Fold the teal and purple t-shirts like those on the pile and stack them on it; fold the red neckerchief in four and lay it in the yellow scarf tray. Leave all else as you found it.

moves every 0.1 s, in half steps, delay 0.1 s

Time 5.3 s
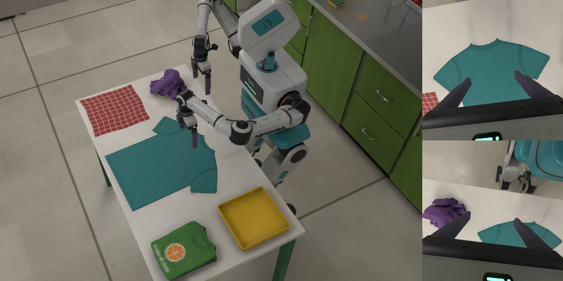C550 R487884665500600500546500411128e498801738 L472901594500600500546500411128e530836545

hold
L500500500
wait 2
L500502498500496500500
L503506494500490500500
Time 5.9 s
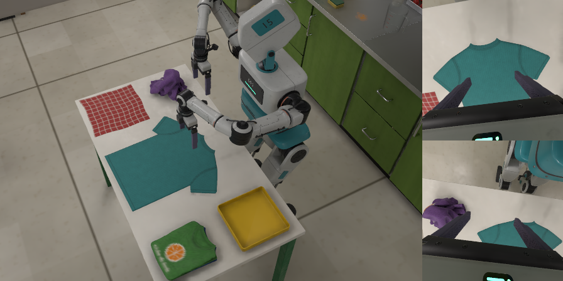C550 R487884665500600500546500411128e498801738 L472901594500600500546500411128e530836545

L505510491500484500500
L506512487500480500500
L506514485500476500500
L506516483500472500500
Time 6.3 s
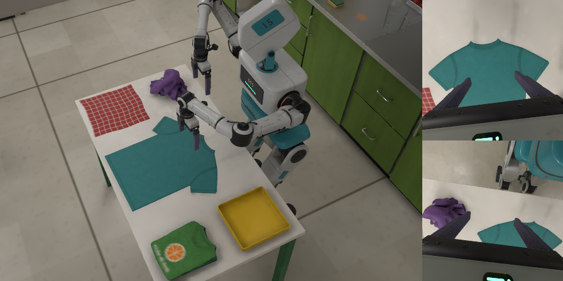C550 R487884665500600500546500411128e498801738 L473903592500600500555500417128e531837543

L507518479500468500500
L507520477500466500500
L509522477500464500500
L509522479500464500500
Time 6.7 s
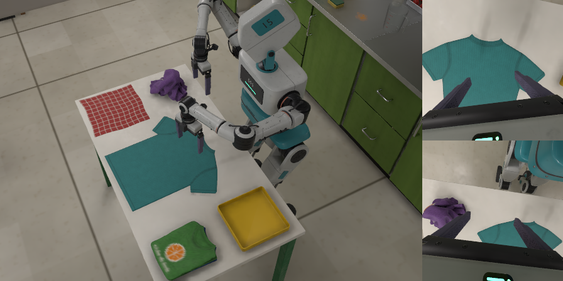C550 R487884665500600500546500411128e498801738 L475907587500600500574500432128e533839540

L509520479500466500500
L509520479500466500500
L509520477500464500500
L509520477500466500500
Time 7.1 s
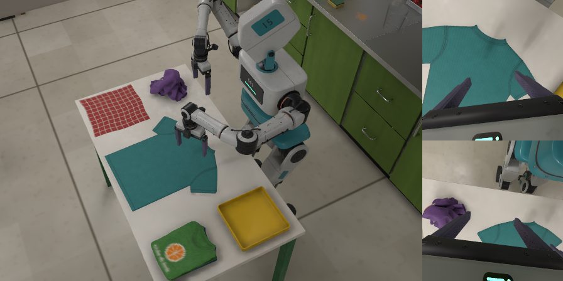C550 R487884665500600500546500411128e498801738 L477912582500600500589500455128e536840536

L509520477500466500500
L509522479500466500500
L509522479500464500500
L509520479500464500500
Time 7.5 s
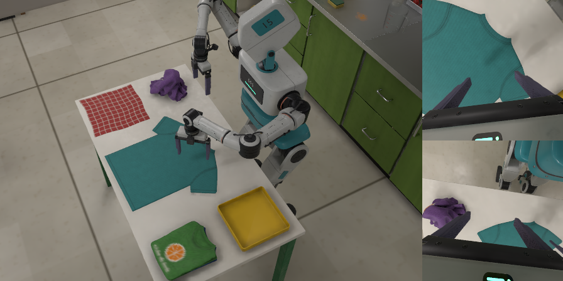C550 R487884665500600500546500411128e498801738 L479917577500600500598500480128e539842532

L507520477500466500500
L507520477500466500500
L509520479500466500500
L511520479500466500500
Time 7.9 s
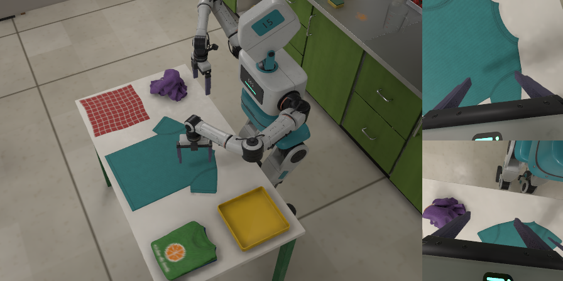C550 R487884665500600500546500411128e498801738 L480921573500600500600500507128e541844529

L509520479500468500500e512502490
L507518481500470500500
L506514485500474500500
L506514487500478500500
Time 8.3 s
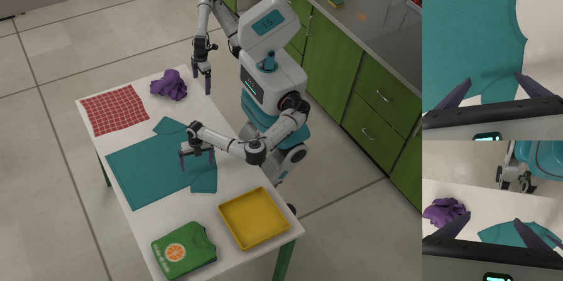C550 R487884665500600500546500411128e498801738 L482925568500600500595500532128e544846527

L504510488500484500500
L503506492500490500500
L501502496500494500500
L500502500
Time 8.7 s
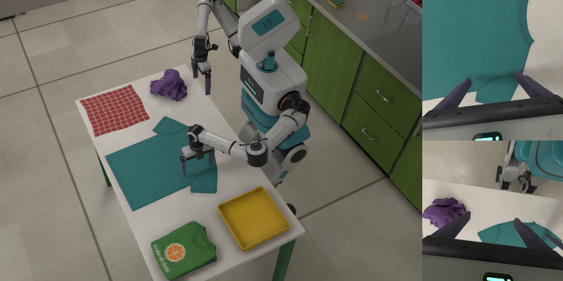C550 R487884665500600500546500411128e498801738 L483928566500600500590500544128e546847526

hold
hold
hold
R498500500498502500500
R490496499496508499500
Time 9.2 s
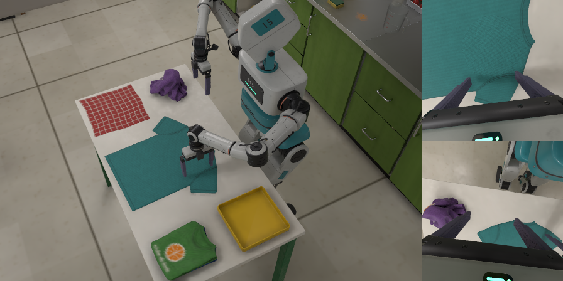C550 R487884665500600500546500411128e498801738 L483928566500600500589500545128e546847526

R480492497494514501500
R470490496490522501500
R462488497484532500500
R452484497480538501500e515526534
